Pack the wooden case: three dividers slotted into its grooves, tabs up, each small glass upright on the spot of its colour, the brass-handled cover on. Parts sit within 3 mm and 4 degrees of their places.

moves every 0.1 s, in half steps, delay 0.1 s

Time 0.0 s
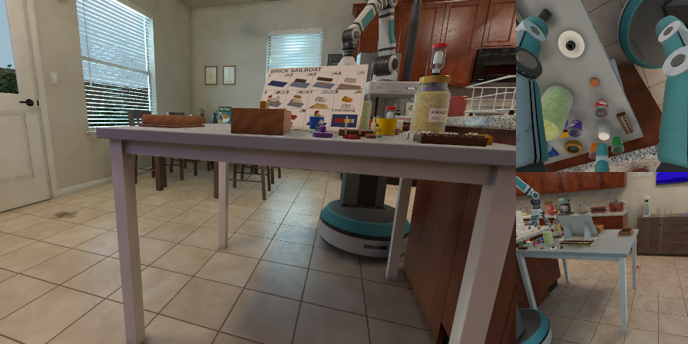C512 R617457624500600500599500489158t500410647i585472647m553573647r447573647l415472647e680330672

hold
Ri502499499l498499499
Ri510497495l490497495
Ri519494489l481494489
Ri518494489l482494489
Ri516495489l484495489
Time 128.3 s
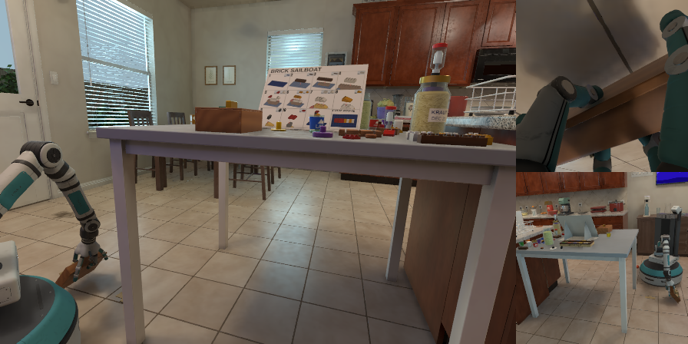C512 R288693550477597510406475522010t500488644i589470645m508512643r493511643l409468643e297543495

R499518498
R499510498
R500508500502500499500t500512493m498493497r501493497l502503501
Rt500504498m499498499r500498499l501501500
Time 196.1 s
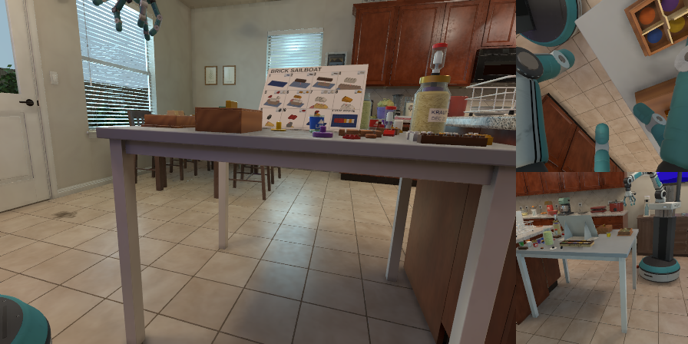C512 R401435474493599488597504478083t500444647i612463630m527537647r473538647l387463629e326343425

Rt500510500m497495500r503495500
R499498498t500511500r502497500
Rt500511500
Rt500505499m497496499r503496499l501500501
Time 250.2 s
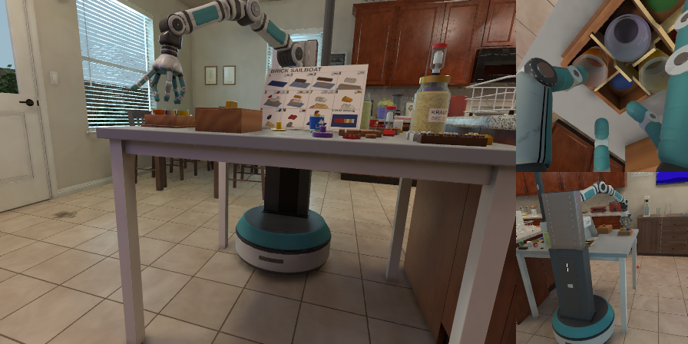C512 R416486498489599490589505454060t500462647i606465635m522531647r477530646l393465635e484386575

R617470471500506500500
R621474469499506498500
R621476469501508497500i503499497
R621478469502508499500
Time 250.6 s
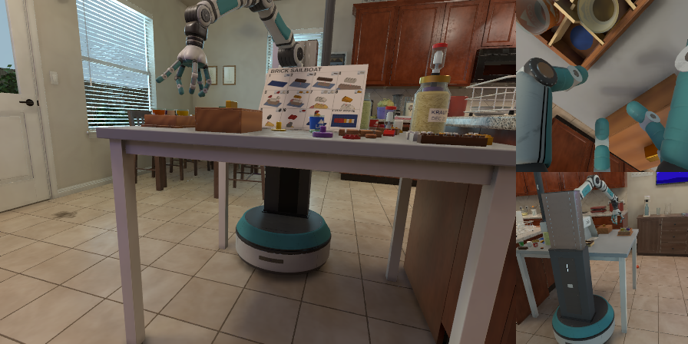C512 R441480492489599490587504450060t500462647i613464629m523531647r478531646l393466635e497372573

R623480469500506500500
R623482470499506498500
R621486471499508498500
R621496469500508500500
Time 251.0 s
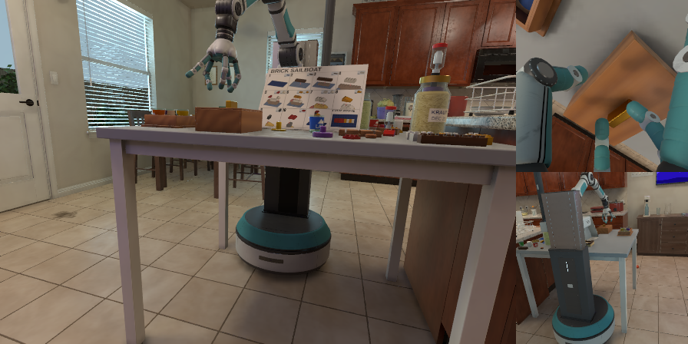C512 R468476484489599491584505445060t500462647i611464631m523531647r478531646l393466635e510364571

R620504467500506500500
R621512469501506497500
R619518470501506497500
R619520470500506500500
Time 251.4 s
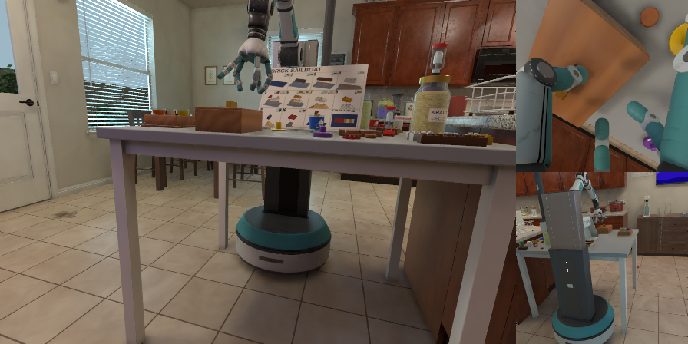C512 R494478477488599492581505441060t500462647i611464631m523531647r478531646l393466635e522363568

R619522470500506500500
R619524470499506498500
R617524471499504498500
R611524473499504498500
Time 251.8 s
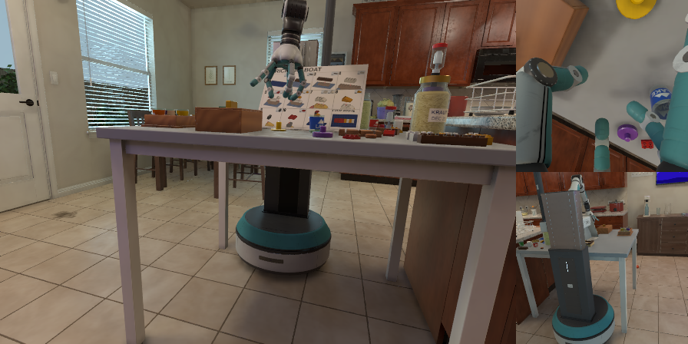C512 R521484470488599493578505437060t500462647i611464631m523531647r478531646l393466635e534368562

R604524475497506499500
R586522480
R567520484500502500500
R543516491499502498500
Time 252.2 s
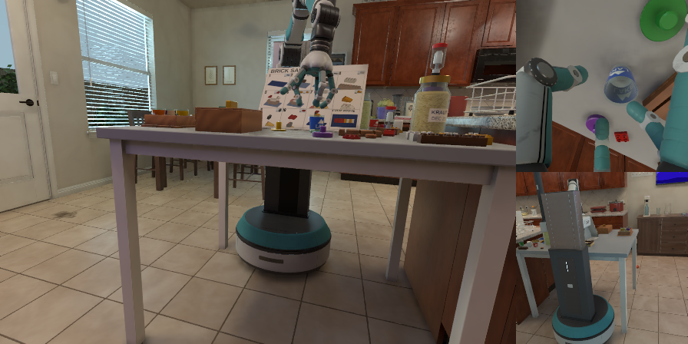C512 R542489465487599493576505435060t500462647i611464631m523531647r478531646l393466635e544375558

R524510496
R510502498
R503498501500500500500
R499498503
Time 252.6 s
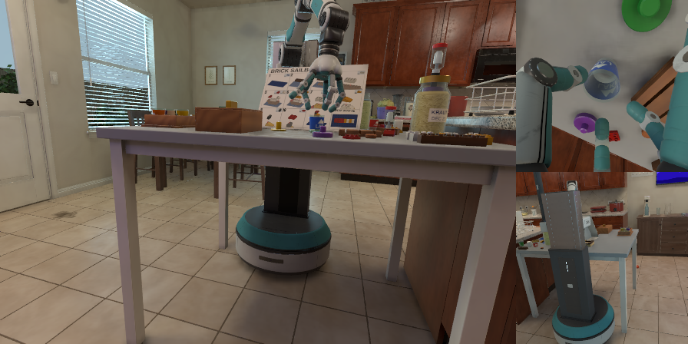C512 R547491463488599493575504434060t500462647i611464631m523531647r478531646l393466635e547378556

hold
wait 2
R495498504
hold
R495498504
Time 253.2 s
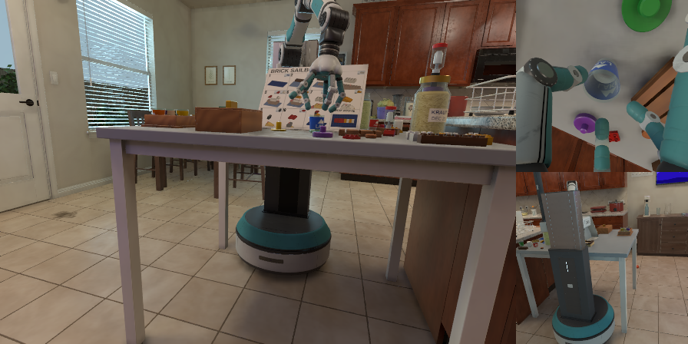C512 R547492463488599493575505434060t500462647i611464631m523531647r478531646l393466635e547379556

hold
hold
hold
R501506504
R503518503t500502500m499499500r501499500l494498494
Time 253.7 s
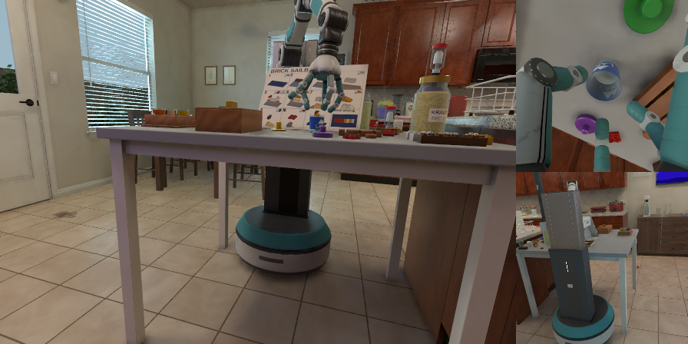C512 R546492463488599493575505434060t500462647i611464631m523531647r478531646l393466635e547379556

R501524504t500505500m497496500r502496500
R499522503t500505500
R499516503t500505500m497496500r502496500l495498495
R499510503t500505500m497496500r503497500
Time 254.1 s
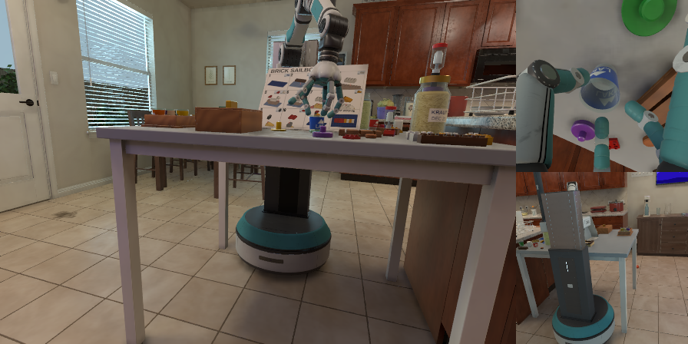C512 R547496463488599493575505434053t500466647i611464631m521528647r479528646l392465634e547381555

R499504503t500505500m497496500r503497500
R499500503t500505500m497496500r503497500
Rt500501500m497496500r500500501
Rm497496500r499500500
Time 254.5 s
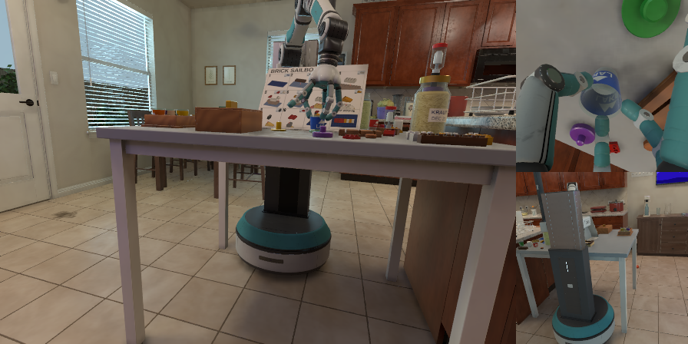C512 R547498463488599493575505434044t500471647i611464631m517524647r482526647l391465633e547382555

Rt500503499m499499499r501498499
Rt500507497i500499500m498497498r504495498l497499497
Rt500511496i497501503m497495497r506493497l501500500
Ri493502506m496494497r506492497l504501503
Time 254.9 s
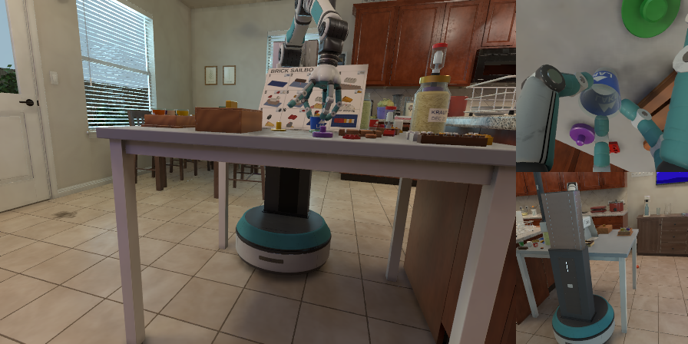C512 R547498463488599493575505434043t500472647i611464631m516523647r481525647l391465633e547382555

R499494503i492503506l505502504
R497480503i493503506l504501503
R491460505t500509496i494502504m496494497
R467438516i494502504
